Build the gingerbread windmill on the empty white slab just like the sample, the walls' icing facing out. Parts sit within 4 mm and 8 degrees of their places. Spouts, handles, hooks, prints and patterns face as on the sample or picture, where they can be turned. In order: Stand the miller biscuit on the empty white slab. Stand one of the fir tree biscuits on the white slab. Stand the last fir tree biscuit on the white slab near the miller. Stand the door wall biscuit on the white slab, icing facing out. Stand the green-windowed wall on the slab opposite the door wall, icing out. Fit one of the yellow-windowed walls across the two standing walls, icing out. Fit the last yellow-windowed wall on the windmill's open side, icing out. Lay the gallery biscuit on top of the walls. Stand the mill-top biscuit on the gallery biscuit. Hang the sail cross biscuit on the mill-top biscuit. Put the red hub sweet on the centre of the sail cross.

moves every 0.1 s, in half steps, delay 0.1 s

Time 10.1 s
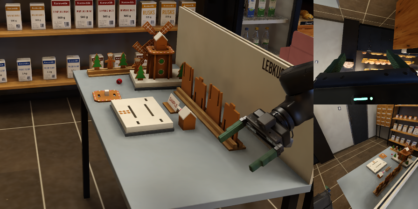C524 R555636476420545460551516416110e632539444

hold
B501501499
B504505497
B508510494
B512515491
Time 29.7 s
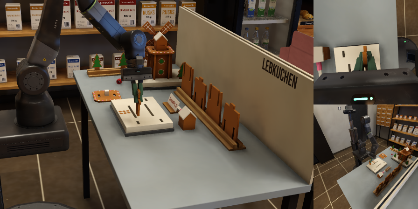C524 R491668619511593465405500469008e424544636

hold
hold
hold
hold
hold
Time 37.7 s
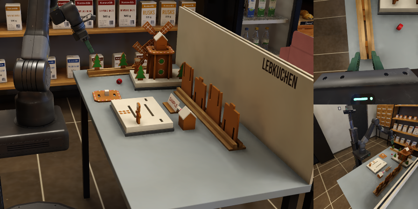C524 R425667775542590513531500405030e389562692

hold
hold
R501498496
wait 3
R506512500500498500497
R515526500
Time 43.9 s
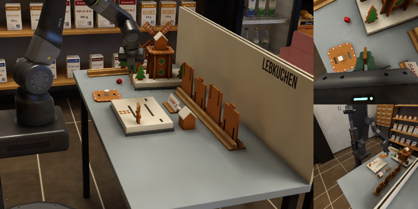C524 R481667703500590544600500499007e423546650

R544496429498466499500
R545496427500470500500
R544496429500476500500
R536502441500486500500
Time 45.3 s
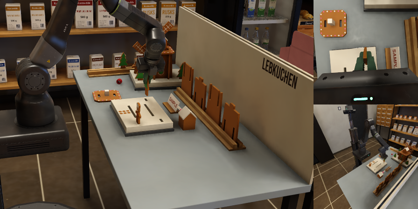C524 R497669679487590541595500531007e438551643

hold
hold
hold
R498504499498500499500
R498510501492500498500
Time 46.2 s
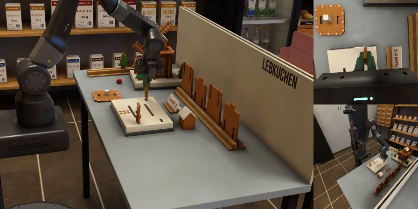C524 R497673680489593534595500531007e438552646

R498508501
R498506499
R498504501
R495502503
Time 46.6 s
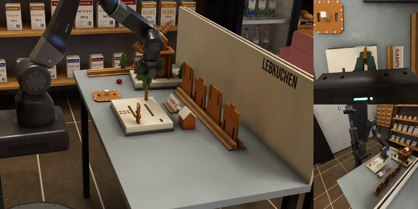C524 R497675680489595531595500531007e439552648

R498502499508500502500
R500502494515500504500
R503502490515500504500
R502502492514500504500
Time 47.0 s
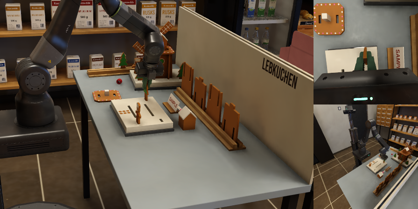C524 R497676679488592538595500531007e441553647

hold
R499498498
hold
hold
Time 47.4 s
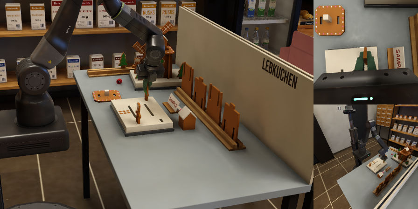C524 R497676679486590542595500531007e443554645

R499510498
R499522498
R499522498
R498516499500500500506
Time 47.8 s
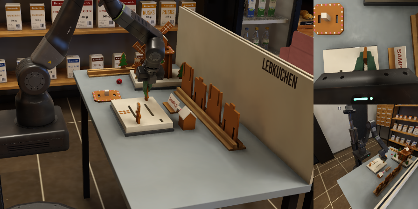C524 R497679679486590542595500531007e444555645

R498508499
hold
hold
hold
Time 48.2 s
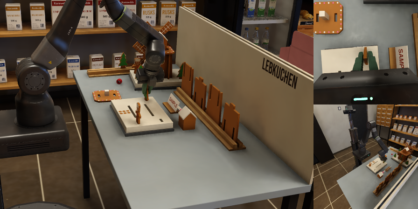C524 R497681678486590542595500531013e446556646

hold
R498498499500500500514
hold
hold
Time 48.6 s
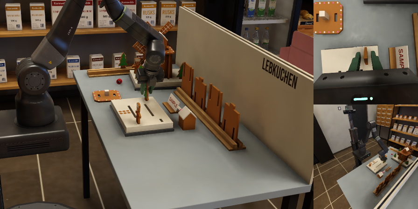C524 R497681678486590542595500531027e446556646

hold
hold
R500482494
R501464488
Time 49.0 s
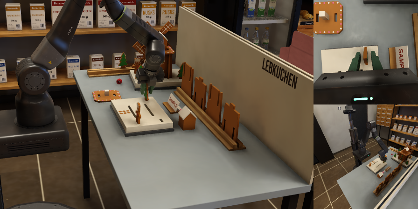C524 R497680678486590542595500531027e446556646

R502452484
R502444486500502500500
R497436505500506500500
R485432531500512500503
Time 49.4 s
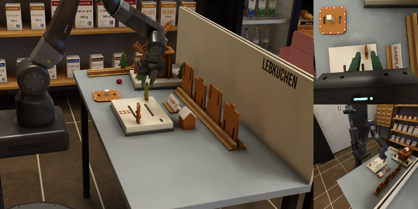C524 R498669676487590542595500530027e440552642

R476450560500520500500
R469472577500530500500
R470486581500534500500
R471492577502534501500
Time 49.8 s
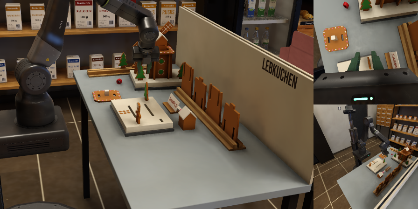C524 R493660690495590543599500512030e428547644

R472496571502532501500
R474498567500530500500
R475500564500528500500
R476502560502526501500
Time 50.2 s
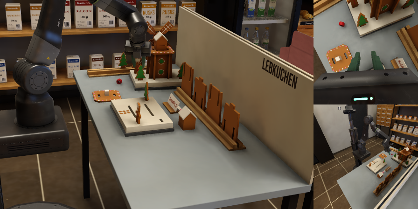C524 R487659706505590543599500488030e421545648

R479502554502526499500
R480502553501524498500
R480500551500522500500
R481500547502522501500
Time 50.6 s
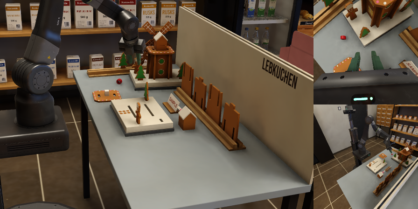C524 R482660718514590542595500470030e417545653

R482502545502522501500
R482502543500520500500
R483500541500518500500
R483500541500520500500
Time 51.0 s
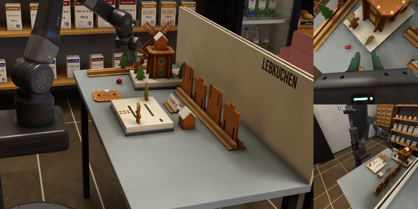C524 R479661728520590539589500455030e415547658

R485502541500520500500
R483502541502518501500
R483500541502520501500
R483500541500520500500
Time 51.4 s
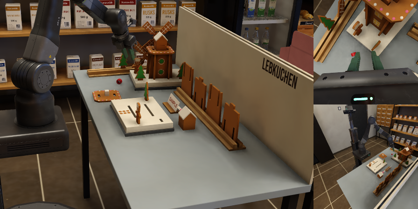C524 R475661738525590536582500442030e413548664

R482502543500520500500
R482502545502522501500
R481502549502524501500
R478502552500524500500
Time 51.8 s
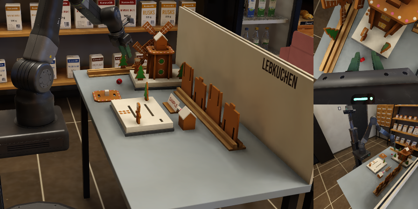C524 R471662748531590531571500430030e412551671

R476502558500528500500
R475502564501530498500
R471502571501532498500
R468502574502534501500
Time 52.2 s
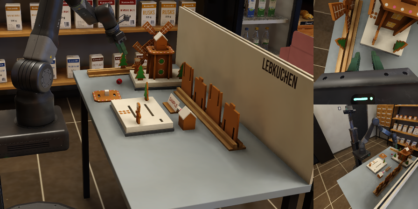C524 R466663762537590523554499416030e409556681

R467504578502534501500
R468504579502528501500
R474506567500516500500
R480508551500508500500
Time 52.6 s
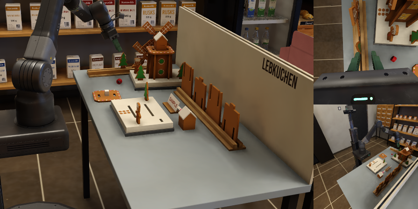C524 R459664780541590514533500406030e406566695

R493510527
R502512509
R504506499
hold
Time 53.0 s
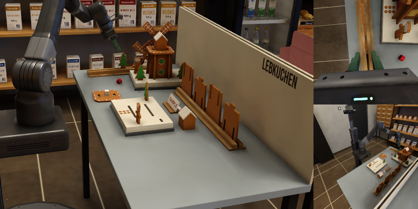C524 R458667786542590513531500405030e405571701

hold
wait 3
R501496496
hold
hold
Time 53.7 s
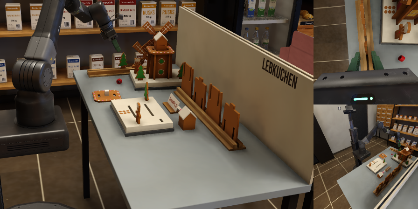C524 R458667785542590514532500405030e405571701

hold
R506510500500500500497
R512526501500500500496
R518540503
R522548504502498501497
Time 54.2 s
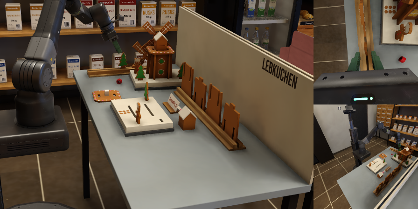C524 R460669786542590513532499405026e406573703

R522546504
R518538503500500500497
R514526504
R508518500501500498497
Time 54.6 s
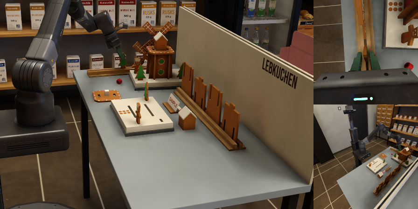C524 R465680787541590514532500405020e410579708

hold
R501500498500500500497
hold
R499498498500500500497
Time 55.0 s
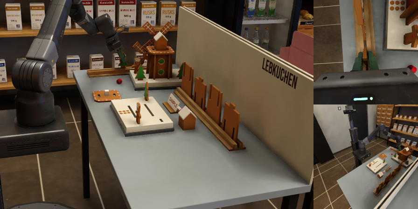C524 R466682787542590514532500405014e410580708

R499498498
R499498498502500501497
hold
R499498498500500500500
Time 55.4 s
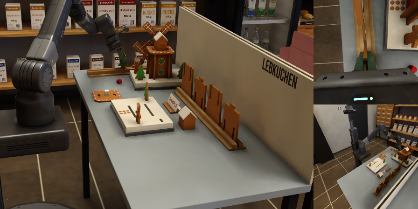C524 R466682787542590514532500405008e410580708

hold
hold
hold
R501484498
R501468496
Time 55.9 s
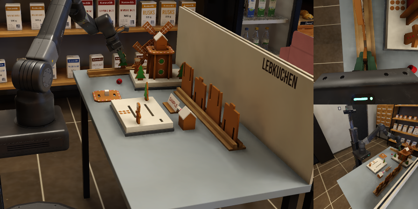C524 R466682787542590514532500405008e410580708

R500456484
R503454468500502500500
R506460439500508500500
R509472413500514500500
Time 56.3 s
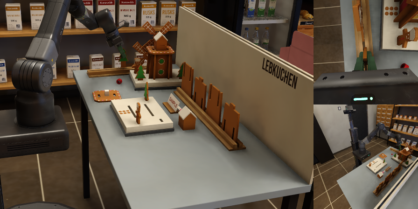C524 R466674784542590514532500405008e410575703

R509480397500522500500
R511482389500528500500
R511486389500532500500
R511490389498532499500
